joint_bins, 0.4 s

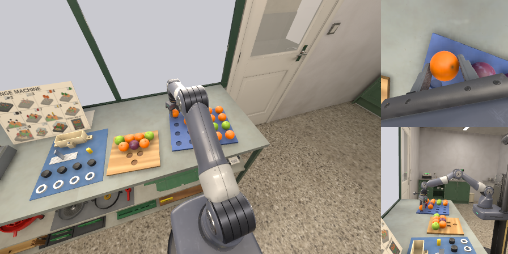R joints -2 69 38 2 68 -28, 722 27 47, 9 4 -100, 48 -88 0, 53. Torso joints 530. Base. Camera 17 131 703, 63 -19 -75, -29 -96 0

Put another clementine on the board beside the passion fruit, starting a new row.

113 95 161 125 127 156 116 128 128 128 128
